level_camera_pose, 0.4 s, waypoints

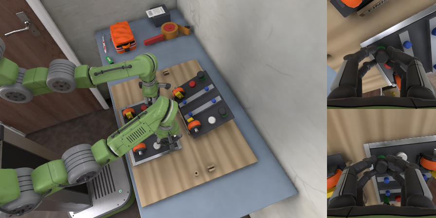R -41 785 293, 0 100 -1, -97 -1 -25, 19, tips 18 -18 147, 18 18 147, -18 19 147, -18 -18 147. L -112 784 492, 0 100 0, -15 0 -99, 21, tips 19 19 146, 18 -18 147, -18 -18 147, -18 19 146. Base. Camera 856, -7 87 49, 100 8 0
R490696323500600499403499475019t500500500i500500500m500500500r500500500 L472696373500600500485500401021t500500500i500500500m500500500r500500500 B500500500

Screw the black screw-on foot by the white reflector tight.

R490696323500600500438500421009t501504500i500492500m500494500r500506500 L472696373500600500547500412010t500496500i500506500m500506500r500494500
